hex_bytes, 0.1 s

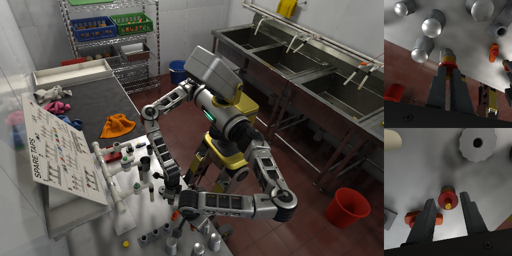R -28 1050 617, 0 100 0, 24 0 97, 34. L 66 873 414, 15 98 14, -71 1 70, 8. Base. Camera 1095, 5 68 73, 100 -7 0

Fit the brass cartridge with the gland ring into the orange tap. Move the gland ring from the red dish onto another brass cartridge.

7FE7FE7F9800800800B17800800800800800800FFC800800800
